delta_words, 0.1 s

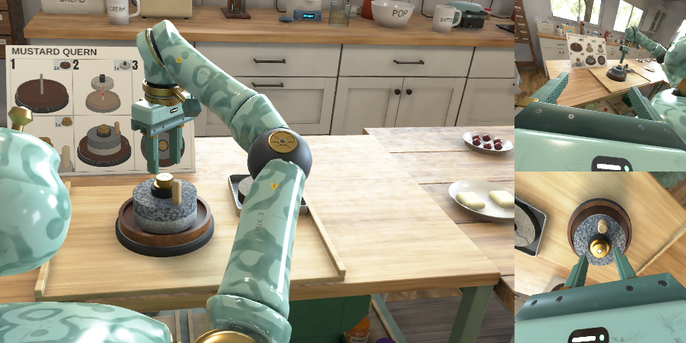R -143 438 869, -1 100 1, -57 0 -82, 46. L -547 324 387, 38 7 92, 92 4 -38, 110. Base. Camera 1457, 3 46 89, 100 -6 0

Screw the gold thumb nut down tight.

R right 7 up 43 near 4 tipaway 6 tipleft 1 L right 0
